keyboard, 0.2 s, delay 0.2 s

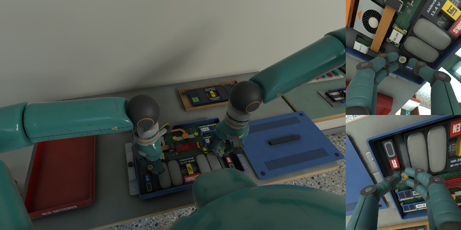R 170 550 331, -1 100 -1, -100 -1 -4, 5, tips 0 -12 145, 12 11 147, -12 10 146. L -56 542 274, 0 100 0, 65 0 -76, 19, tips 0 19 146, 12 -18 147, -12 -17 147. Base. Camera 592, 1 76 65, 100 -2 0

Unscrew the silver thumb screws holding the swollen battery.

R> x5 L> a1 e24
